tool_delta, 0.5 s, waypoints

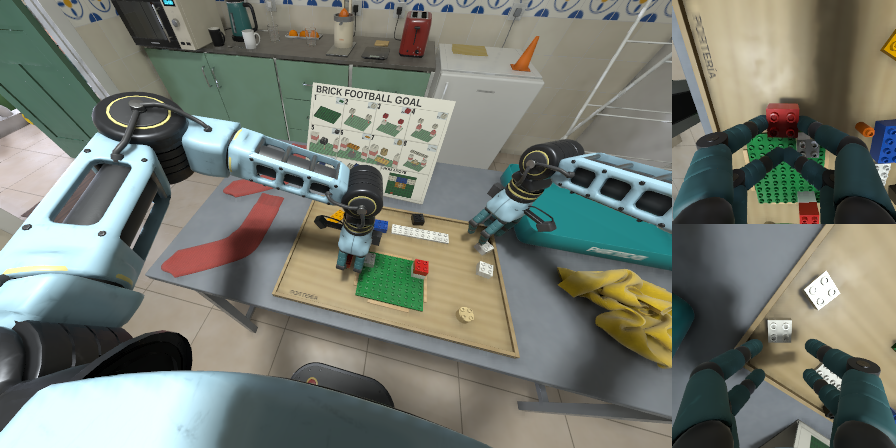R 392 477 342, -1 100 -1, -90 -1 -43, 43, tips 19 -30 131, 19 30 131, -19 29 131, -19 -30 131. L 41 482 262, -1 100 -2, 32 2 95, 25, tips 19 19 130, 19 -22 131, -19 -5 126, -19 5 126. Base. Camera 549, 0 79 61, 100 0 0

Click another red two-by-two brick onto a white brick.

R500497502501500499501t500499500i500501500m500500500r500500500 L446536500500499492485t500477489i500537480m500519488r500482488 B500500500
